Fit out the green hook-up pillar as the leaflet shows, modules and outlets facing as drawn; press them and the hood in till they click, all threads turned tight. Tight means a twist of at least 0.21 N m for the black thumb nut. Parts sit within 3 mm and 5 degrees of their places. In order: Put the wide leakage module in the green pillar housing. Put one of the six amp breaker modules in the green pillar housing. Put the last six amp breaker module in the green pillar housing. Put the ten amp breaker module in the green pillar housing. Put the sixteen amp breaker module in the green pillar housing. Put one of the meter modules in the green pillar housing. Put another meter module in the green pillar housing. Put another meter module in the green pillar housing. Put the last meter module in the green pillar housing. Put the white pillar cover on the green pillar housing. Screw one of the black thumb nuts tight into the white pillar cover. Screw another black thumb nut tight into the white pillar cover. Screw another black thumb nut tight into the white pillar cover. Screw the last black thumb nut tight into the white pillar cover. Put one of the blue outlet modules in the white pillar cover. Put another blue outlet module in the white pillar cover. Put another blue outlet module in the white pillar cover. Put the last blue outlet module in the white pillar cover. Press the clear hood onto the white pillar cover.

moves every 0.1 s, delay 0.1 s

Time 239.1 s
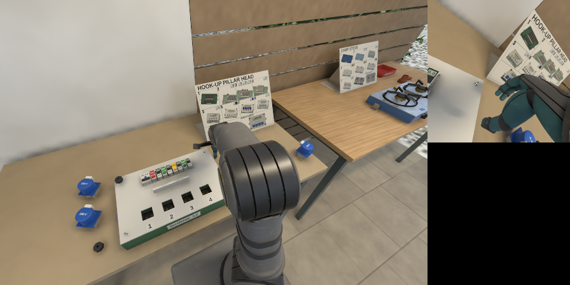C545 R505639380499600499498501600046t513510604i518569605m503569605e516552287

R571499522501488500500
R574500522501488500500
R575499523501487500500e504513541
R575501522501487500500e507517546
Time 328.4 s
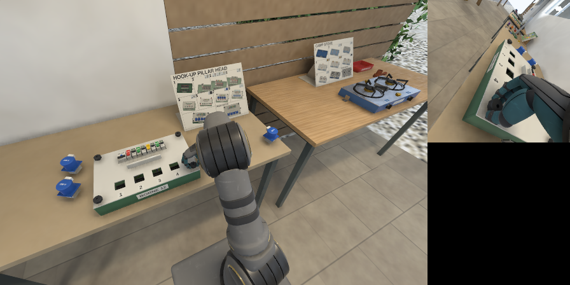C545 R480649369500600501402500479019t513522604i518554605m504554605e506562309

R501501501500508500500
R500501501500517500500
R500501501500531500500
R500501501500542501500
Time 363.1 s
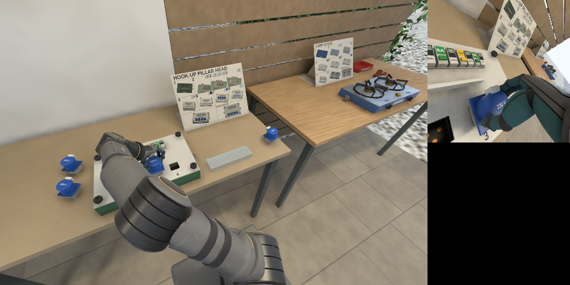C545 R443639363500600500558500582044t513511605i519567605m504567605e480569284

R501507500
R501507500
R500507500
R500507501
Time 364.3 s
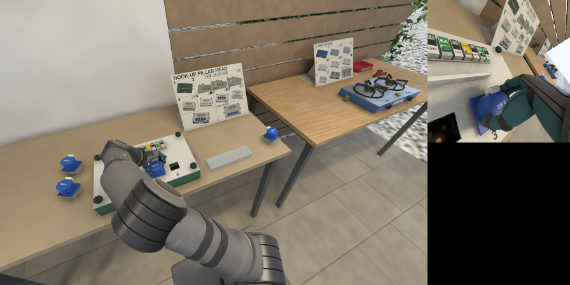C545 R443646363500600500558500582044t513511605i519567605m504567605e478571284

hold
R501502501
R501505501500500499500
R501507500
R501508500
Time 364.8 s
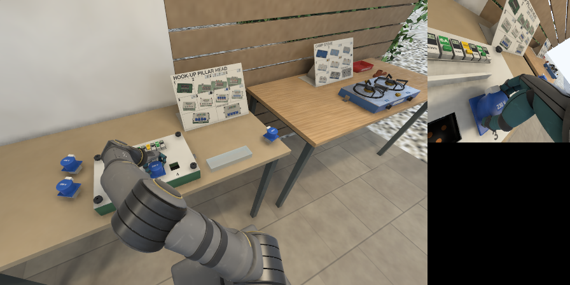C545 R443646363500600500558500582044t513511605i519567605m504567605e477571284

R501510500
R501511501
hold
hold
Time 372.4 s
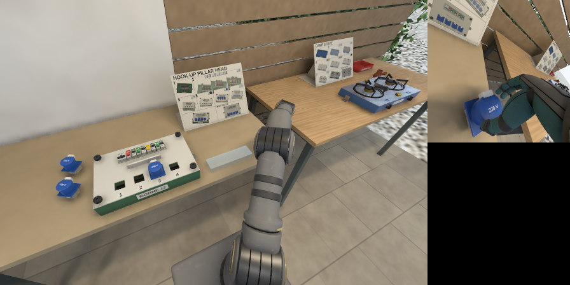C545 R574650426500600500532500595054t513507604i518573605m503573605e538582331

R499508500t500499500i500495500m500495500
Ri499500500m500495500
Rt500501500i499500500m500501500
Rt501515499i500493499m500498499
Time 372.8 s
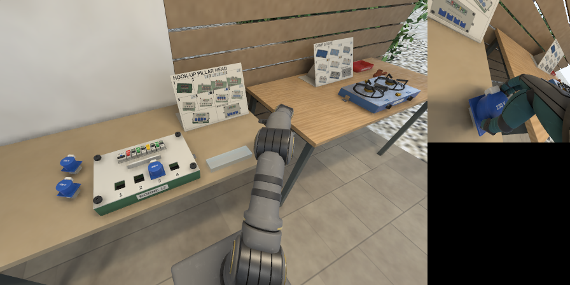C545 R574654426500600500532500595049t512507604i518569605m503568605e539583332

Rt502528496i500483498m500493499
Rt503535491i500477495m500488497
hold
Rt503534490i499476494m501487497
hold
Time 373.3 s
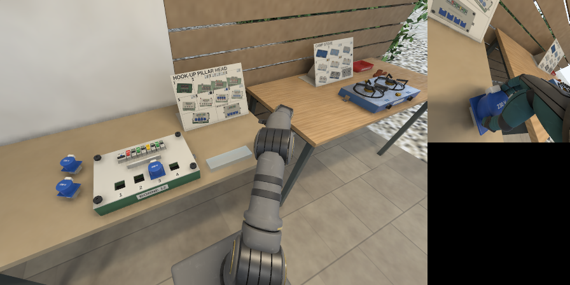C545 R574654426500600500532500595044t513511605i518568605m503568605e538583332

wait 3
R500487500
R499472500500501500500
R496454497500503500500
R491444493500505500500
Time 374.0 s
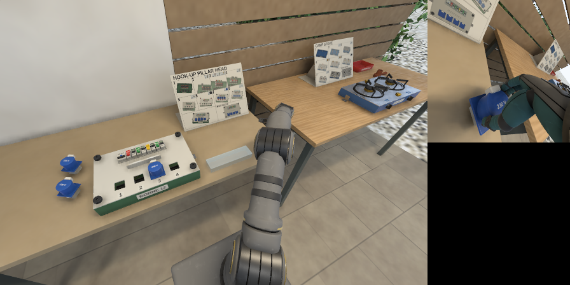C546 R574651426500600500532500595044t513511605i518568605m503567605e538582331

R482440485500507500500
R472444478500507500500
R463455469499508500500
R456466463499508500500
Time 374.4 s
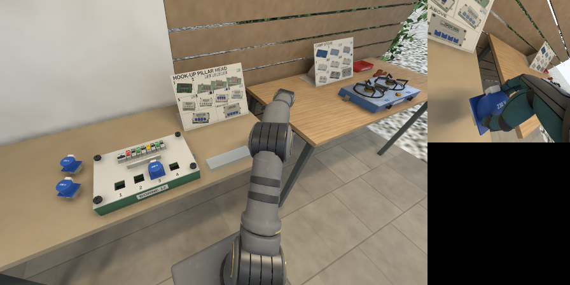C545 R568631421500600501539500592044t513511605i518568605m503567605e530569323

R451478459499508500500
R448487456499508500500
R446494455499508500500
R446498455499507500500
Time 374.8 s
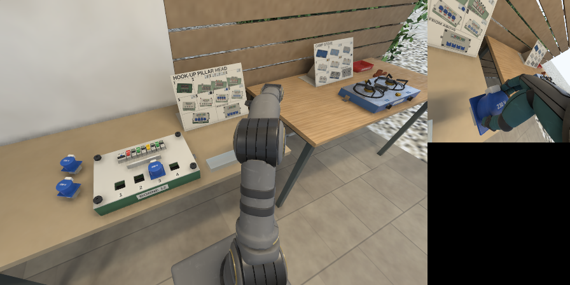C545 R555624410500600500546500589044t513511605i518568605m503567605e522561313

R446500455499507501500
R447501456499507501500
R454501461499506500500
R464501469500505500500
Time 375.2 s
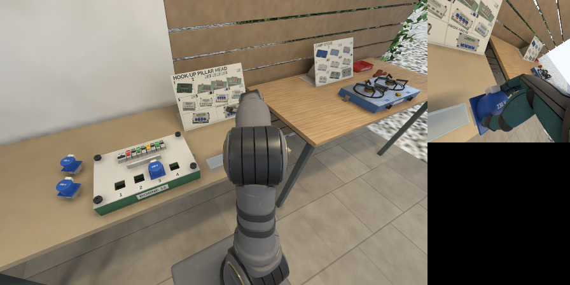C545 R538624396500600500553500585044t513511605i518567605m503567605e517554298

R477500481
hold
R495500497499501500500
hold
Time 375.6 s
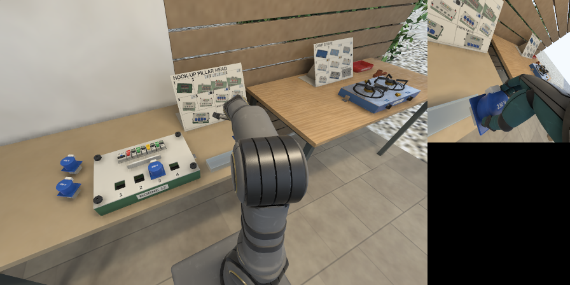C545 R529624388500600501556500583044t513511605i518567605m503567605e519552290

hold
hold
hold
B501506500
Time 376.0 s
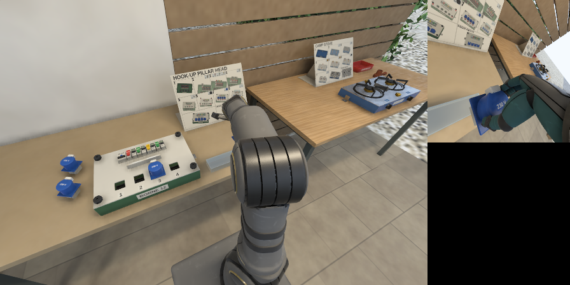C545 R529624388500600500557500582044t513511605i518567605m503567605e519552290

B503517500
B506529500
B509539500
B510549500
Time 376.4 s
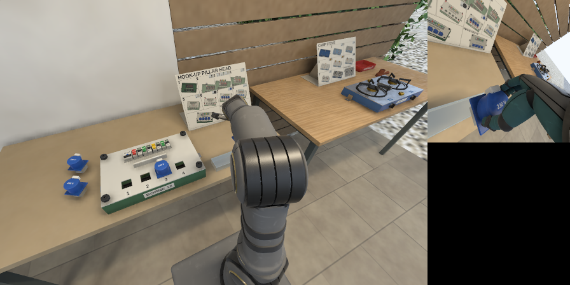C545 R529624388500600500557500582044t513511605i518567605m503567605e521552291

B512556500
R499499499 B513562500
B513565499
B513565499
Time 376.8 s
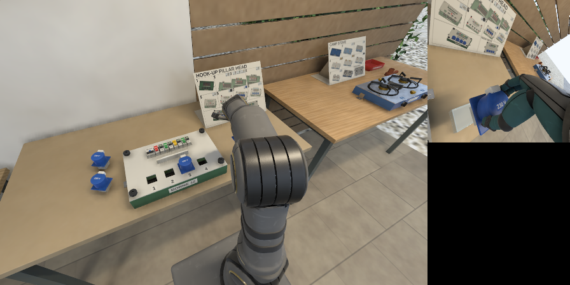C546 R529624388500600500557500582044t513511605i518567605m503567605e522552291

B513563500
B513558500
B511552500
B509543500
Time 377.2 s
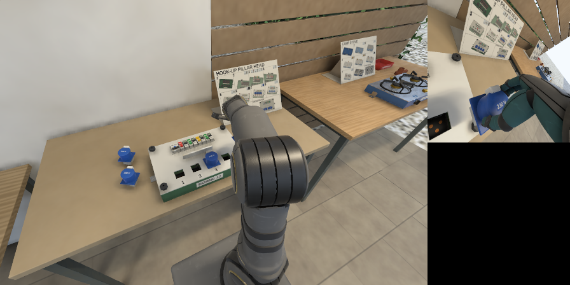C545 R529624388500600500557500582044t513511605i518567605m503567605e522552291

B507533500
B505522500
B502510500
hold
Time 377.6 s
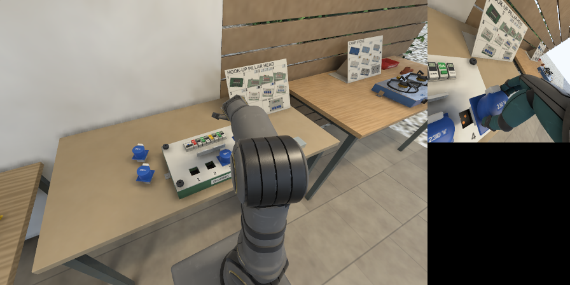C545 R529624388500600500557500582044t513511605i518567605m503567605e520552291

hold
hold
hold
R501514501
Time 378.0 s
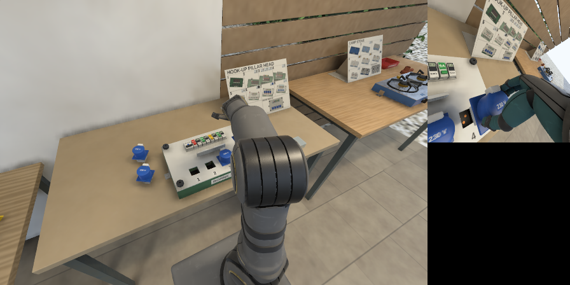C545 R529624388500600500557500582044t513511605i518567605m503567605e519552290

R502527501
R502533501
R501530501
R501523500
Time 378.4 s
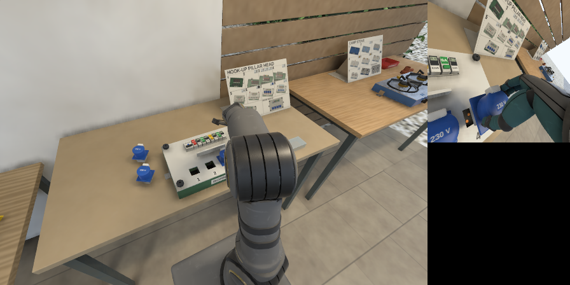C545 R529631388500600500557500582044t513511605i518567605m503567605e517553293

R500517500
R500510500
hold
hold
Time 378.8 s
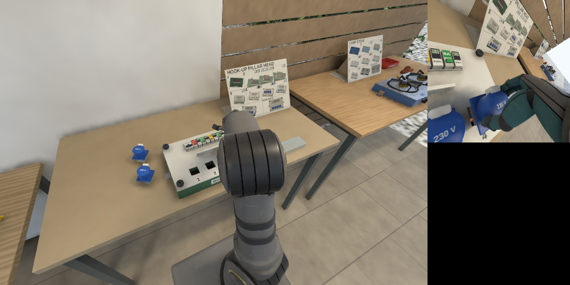C545 R529637388500600500557500582044t513511605i518567605m503567605e515554295

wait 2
R500501501
R501503501500500501500
R501506501
R501507500
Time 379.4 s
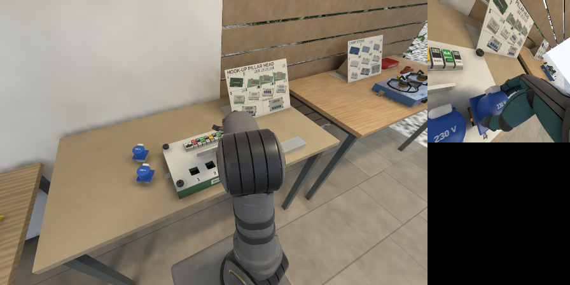C545 R529637388500600500557500582044t513511605i518567605m503567605e514554296

R501507500
R500507500
R500507501
R500508501
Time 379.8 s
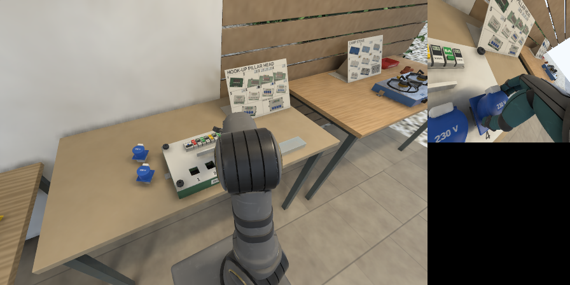C545 R529640388499600500557501582044t513511605i518567605m503567605e514554297

R500508500
R500508500
R500507500
R501507500
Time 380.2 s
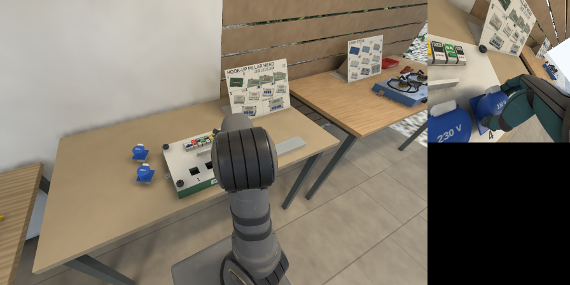C545 R529643388499600500557501582044t513511605i518567605m503567605e512555298

R501507500
R501507501
R500507501
hold
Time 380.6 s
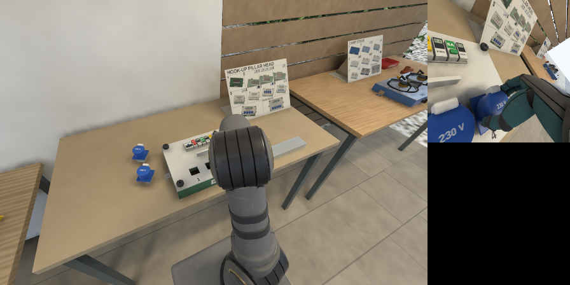C545 R530645388499600500557501582044t513511605i518567605m503567605e512556299

hold
R500500500
hold
hold
R500502500
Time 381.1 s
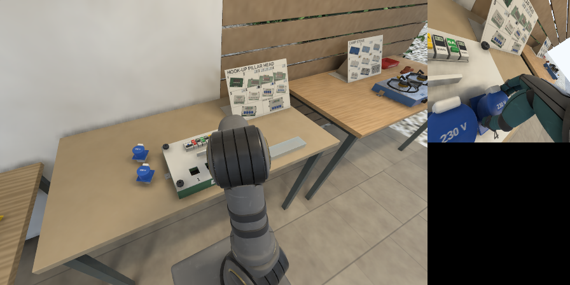C545 R529646388499600500557501582044t513511605i518567605m503567605e511556300

R500505500
R500507500
R500509500
R500511500
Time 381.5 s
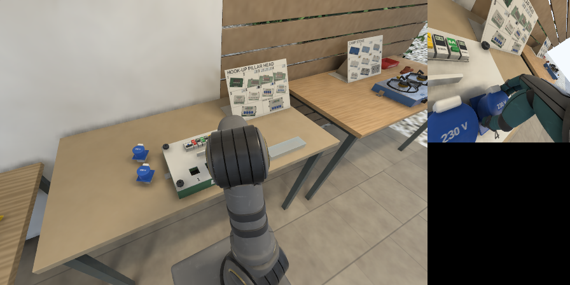C545 R529647388499600500557500582043t513511605i518567605m503567605e511556300

R500512500
hold
hold
R500510500499500499500
hold
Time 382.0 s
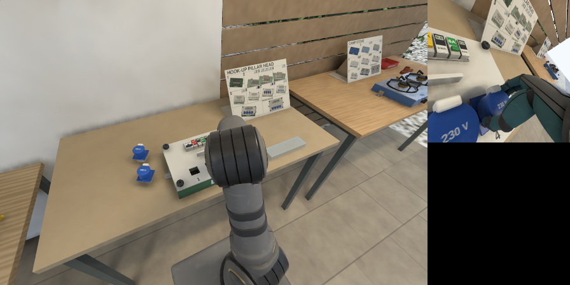C545 R529647389499600501557500582043t513511604i518567605m503567604e510556301

hold
R500510500
hold
R500506500
R500503500
R500500500
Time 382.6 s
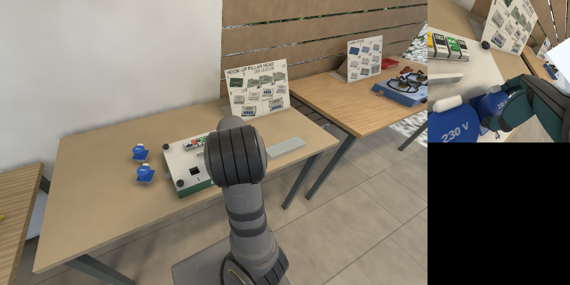C545 R529647389499600501557500582043t513511604i518567605m503567604e510556301

R500499500
R500499500
R500499500
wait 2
R500501500t502527494i499483497m500491498
Rt500509499i500494499m500497499
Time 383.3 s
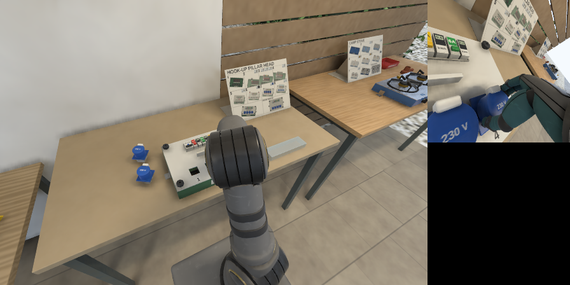C545 R529647388500600500557500582044t513510604i518567605m503567605e510556300

Rt500499500i500501500m500501500
Rt500499500i500501500m500501500
Rt500498500i500501500m500502500
R500500500t500498500i500502500m500502500
R500496500t500494499i500505500m500506500
R500490500t500491499i500511500m500510500
R500479501t500494500i499508500m500507500
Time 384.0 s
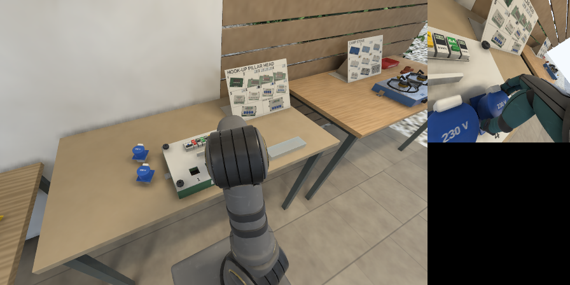C545 R529646388500600500557500582054t513505604i518572605m503572605e510556300

R500471501i499503500m500503500
R500475500
R500484500t500501500i500498500
hold
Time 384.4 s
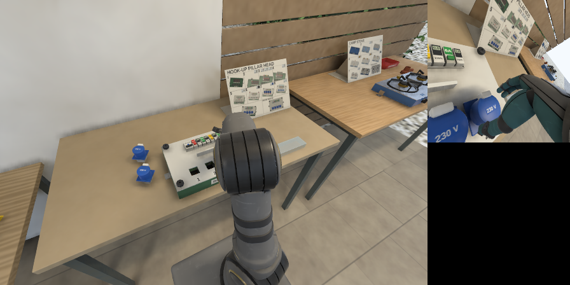C545 R529639388500600500557500582065t513500604i517578605m503578605e513554296

hold
hold
hold
R496492501500498500500t500497500i500503500m500503500
R488486501500495500500
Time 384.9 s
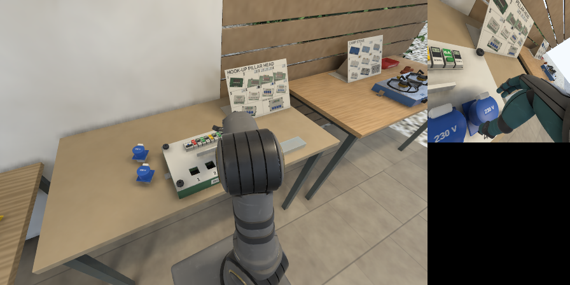C545 R529638388500600500557500582063t512502604i518577605m503577605e514554296

R472486502500489500500
R456491503500483500500
R444496504500478500500
R438498504500476500500
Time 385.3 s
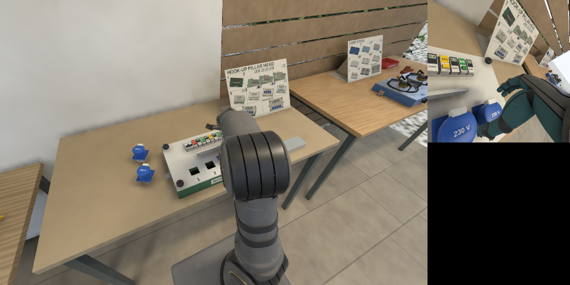C545 R520634388500600500546500589069t512499604i518580605m503580605e515553294

R436499503500476500500
R436500503500475500500
R436500503500475501500
R436500504500475501500
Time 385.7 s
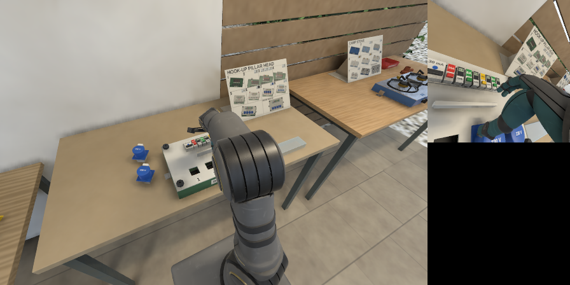C545 R500634389500600500521500598069t512499604i518580605m503580605e513553294

R436500503500475501500
R436500503500476500500
R436500503500475500500
R436500504500475501500
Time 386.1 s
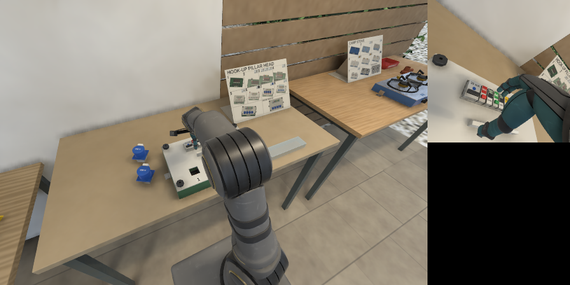C545 R480634390500600500494500600069t512499604i518580605m503580605e510555296

R436500504500475501500
R436500504500475501500
R436500503500476501500
R437500503500476501500
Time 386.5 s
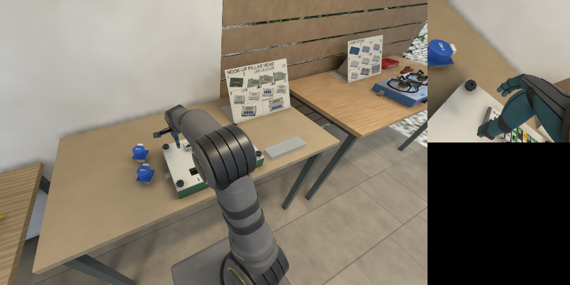C545 R459634391501600500467501594069t512499604i518580605m503580605e505558302

R437500503500476501500
R437500503500475501500
R437500504500475501500
R437502504500475501500
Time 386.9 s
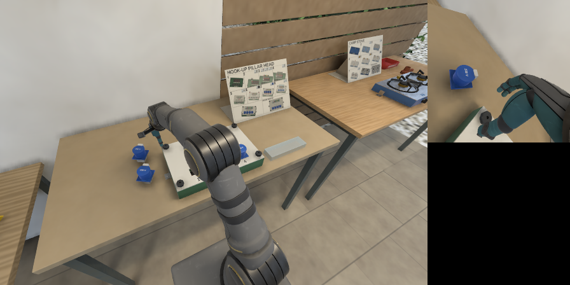C545 R439634392501600499443501582069t512499604i518580605m503580605e501564310

R438507504500475501500
R442513503500476501500
R457521502500481501500
R474525502500487501500
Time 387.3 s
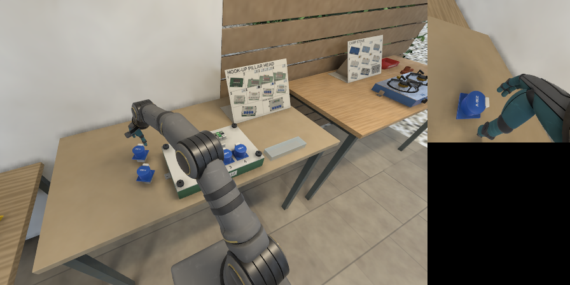C545 R419636392501600499423501564069t512499604i518580605m503580605e494577319

R488520501
hold
R499504500501499500500
hold
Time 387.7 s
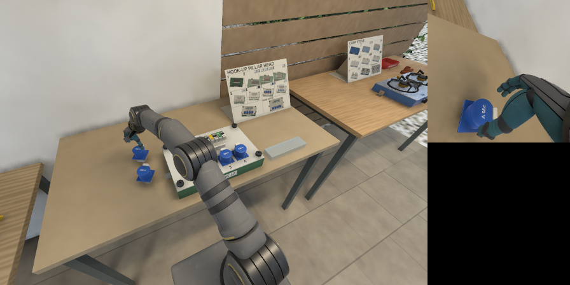C545 R414642393500600499418501557069t512499604i518580605m503580605e490585323

hold
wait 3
R502499501
hold
hold
